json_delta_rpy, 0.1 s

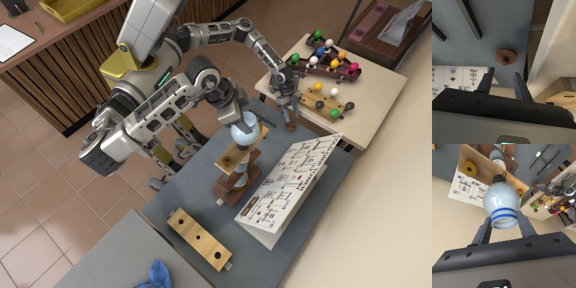R 484 -123 1197, 43 26 -86, -52 86 -1, 51. L 600 270 792, 48 -32 -82, 56 83 0, 41. Base. Camera 586 -487 1729, -23 43 -87, 90 44 -2

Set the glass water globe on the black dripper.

{"right": {"position": {"x": 0.2, "y": 0.3, "z": -2.9}, "grip": 0.38}}
